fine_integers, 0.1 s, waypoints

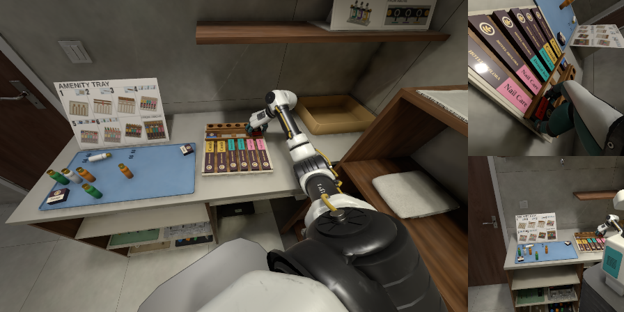R 543 -484 52, 25 -25 -94, 43 90 -13, 46, tips 17 19 125, 22 80 127, 3 80 127, -10 40 66, -21 39 60. Base. Head -32 47. Camera 81 -48 579, 55 -36 -76, -52 -85 2
54311,-48437,5194,5916,27653,-2859,4617,1730,1870,12487,2215,8002,12660,280,7972,12707,-976,4005,6614,-2126,3906,5996,0,0,0,-5514,8155

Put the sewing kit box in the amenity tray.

54633,-48543,4150,6067,28769,-2508,3196,1763,2441,12410,2209,7597,12639,273,7734,12671,-980,4008,6428,-2102,3907,6004,-17,-37,-4,-5473,8157
